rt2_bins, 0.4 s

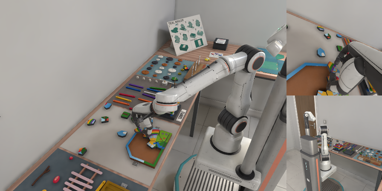R 453 286 45, 4 0 -100, 88 -47 4, 20, tips 24 38 154, 24 95 157, 9 64 89, -15 60 80, -31 60 72. Camera 87 960 787, 38 -73 -57, -89 -46 -1

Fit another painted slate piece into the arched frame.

0 105 146 129 125 130 25 247 128 128 128 128 128 128 128 128 128 128 128 128 128 128 128
